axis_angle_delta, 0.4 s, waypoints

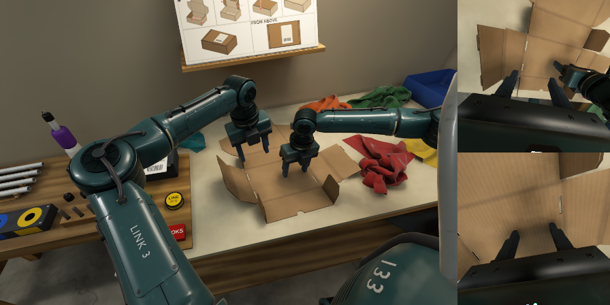R 520 -70 19, 0 0 -100, 6 -100 0, 62. L 509 81 158, 2 -18 -98, 5 -98 18, 62. Base. Camera 83 212 600, 71 -10 -70, -20 -98 -7

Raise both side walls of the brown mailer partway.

right position: 0.4 -6.5 6.3; rotation: 0.83 -0.56 -0.06 0.3
left position: 0.2 -4.0 -9.3; rotation: 1.00 0.09 0.00 9.5
base: 0.0 0.0 0.0
